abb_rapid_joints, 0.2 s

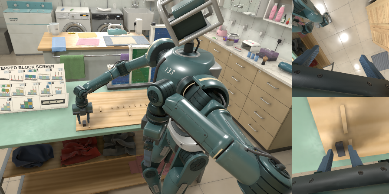R joints 45 43 -63 79 -120 78 118, 483 -290 37, 0 0 -100, -100 -6 0, 40. L joints 123 89 -94 144 -65 106 -156, 238 302 373, 0 -1 -100, 57 82 -1, 110. Torso joints 481. Base. Camera 408 738 855, -24 -81 -53, -97 24 7
T_ROB_R: MoveAbsJ [45.5,43.2,-63.5,79.4,-119.7,78.4,118.1], vmax, fine, tool0;
T_ROB_R: g_MoveTo 40.1;
T_ROB_L: MoveAbsJ [123.5,88.6,-94.4,143.7,-65.2,105.8,-155.9], vmax, fine, tool0;
T_ROB_L: g_MoveTo 110.0;
Set_torso [481.2];
Set_base [0.0,0.0,0.0];

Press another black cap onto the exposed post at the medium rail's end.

T_ROB_R: MoveAbsJ [45.1,42.6,-63.7,78.3,-120.0,77.5,117.7], vmax, fine, tool0;
T_ROB_R: g_MoveTo 0.1;
